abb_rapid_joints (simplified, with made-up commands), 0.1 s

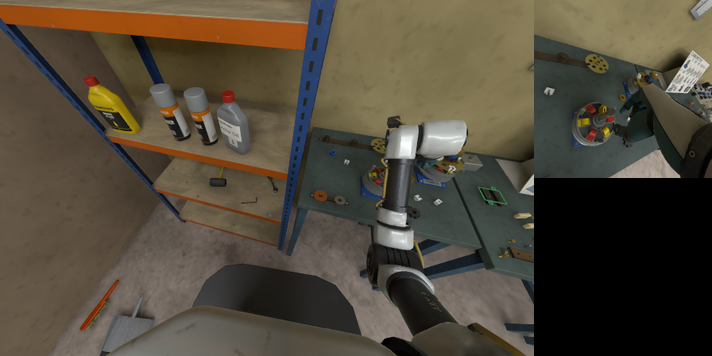R joints 33 14 102 -10 -103 35, 531 -372 156, 3 1 -100, 73 -68 1, 12, tips 15 28 125, 15 66 125, 6 43 74, -10 41 66, -21 39 59. Torso joints 360. Base. Head 9 51. Camera 81 8 604, 60 10 -79, 15 -99 -1
MoveAbsJ [33.3,14.2,102.0,-9.8,-102.9,34.7], v10, fine, tool0;
g_MoveTo 11.9;
Set_thumb [14.9,27.7,124.5];
Set_index [15.1,65.8,125.5];
Set_middle [6.2,43.3,73.7];
Set_ring [-9.8,40.7,65.6];
Set_little [-21.5,39.1,59.4];
Set_torso [360.0];
Set_base [0.0,0.0,0.0];
Set_head [8.8,50.7];

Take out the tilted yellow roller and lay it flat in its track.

MoveAbsJ [33.9,19.7,103.2,3.9,-101.2,23.9], v600, fine, tool0;
g_MoveTo 11.5;
Set_thumb [15.0,28.4,124.6];
Set_index [14.5,66.1,125.4];
Set_middle [6.1,43.5,73.8];
Set_ring [-9.8,40.6,65.4];
Set_little [-21.3,39.2,59.5];
